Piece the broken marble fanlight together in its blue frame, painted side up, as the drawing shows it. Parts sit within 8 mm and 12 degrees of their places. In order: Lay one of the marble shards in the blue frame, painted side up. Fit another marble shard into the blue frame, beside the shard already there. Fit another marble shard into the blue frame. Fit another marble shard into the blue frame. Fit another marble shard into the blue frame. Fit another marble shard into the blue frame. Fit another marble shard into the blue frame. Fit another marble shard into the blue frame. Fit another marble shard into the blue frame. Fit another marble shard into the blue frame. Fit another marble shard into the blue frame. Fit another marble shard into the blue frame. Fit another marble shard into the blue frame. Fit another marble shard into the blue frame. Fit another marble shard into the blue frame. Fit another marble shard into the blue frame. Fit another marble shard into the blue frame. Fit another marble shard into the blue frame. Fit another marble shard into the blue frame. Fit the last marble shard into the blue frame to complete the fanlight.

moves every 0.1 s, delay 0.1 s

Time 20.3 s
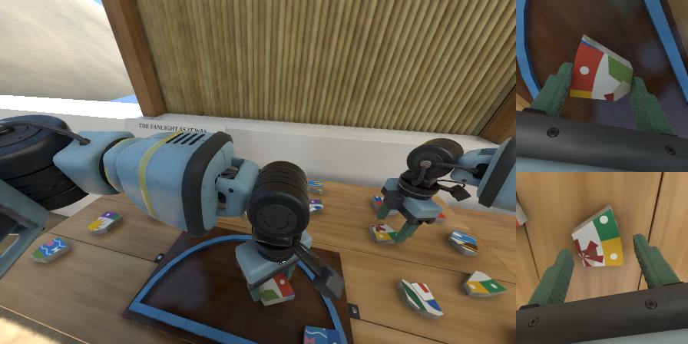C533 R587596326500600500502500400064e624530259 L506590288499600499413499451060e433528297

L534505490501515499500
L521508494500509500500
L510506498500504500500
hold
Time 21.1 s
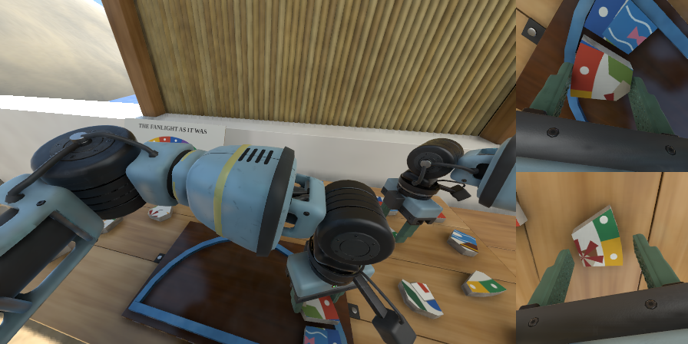C533 R587596326500600500502500400064e624530259 L525593282500600500402500480060e449531297

L500501500
L499504500
L499507500
L500508500
L500508500
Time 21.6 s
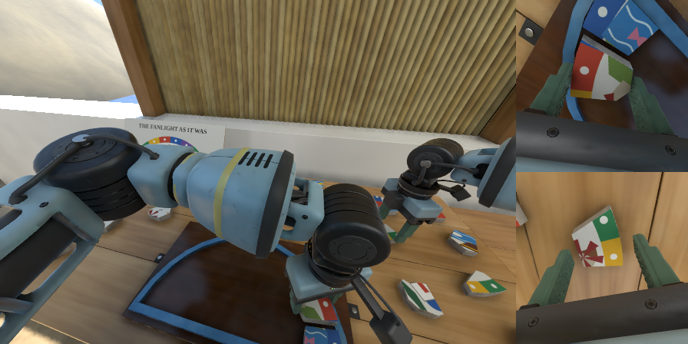C533 R587596326500600500502500400064e624530259 L525594282500600500402500480060e449532297

L500509500
L500509500e500503501
L500508499e501501500
L501504499
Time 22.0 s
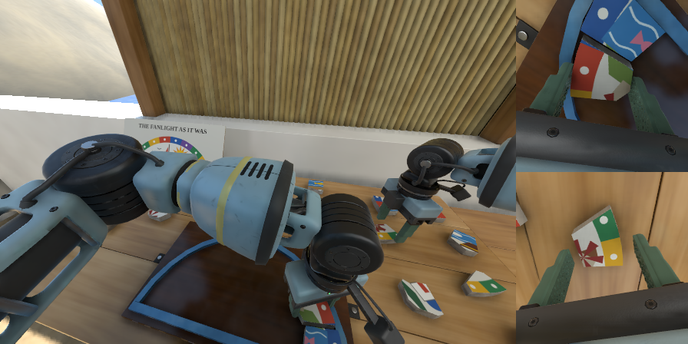C533 R587596326500600500502500400064e624530259 L525598282500600500402500479060e450534297

L502501498
L503501498
L503501498
hold
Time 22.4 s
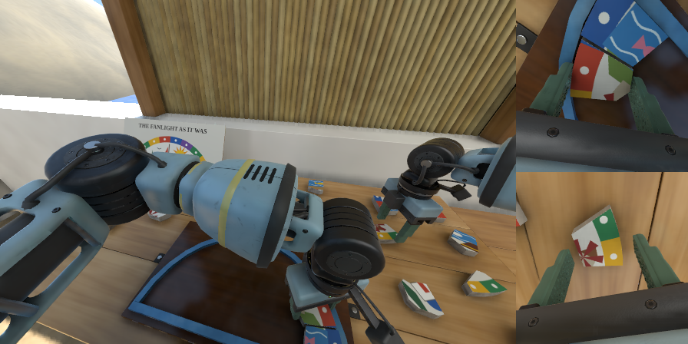C533 R587596326500600500502500400064e624530259 L526600282499600500402500479060e451534297

L501501499500500500510
L500501499500500500507
hold
hold
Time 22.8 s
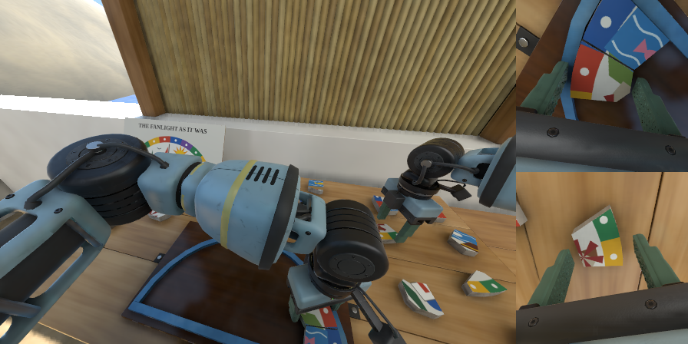C533 R587596326500600500502500400064e624530258 L526600281499600500402499479067e451534297

hold
hold
R498502502 L500487500
R497504504 L497476501500499500500
R498510503 L479478505500494500500
